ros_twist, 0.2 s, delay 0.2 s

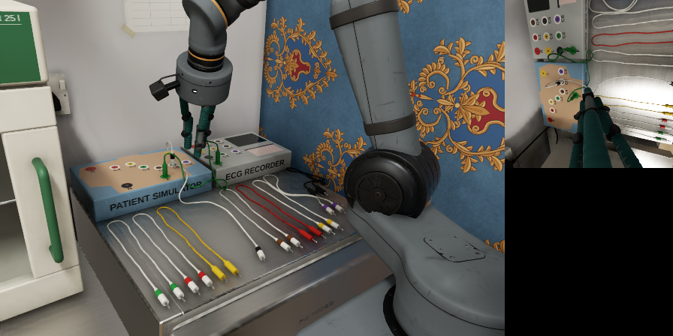R 623 13 150, 35 -10 -93, -70 -68 -20, 20. Camera -55 392 451, 72 -56 -41, -60 -80 5

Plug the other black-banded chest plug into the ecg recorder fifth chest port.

twist: {linear: {x: -0.193, y: -0.031, z: -0.033}, angular: {x: 0.22, y: 0.66, z: -0.07}}
gripper: {position: 0.020}
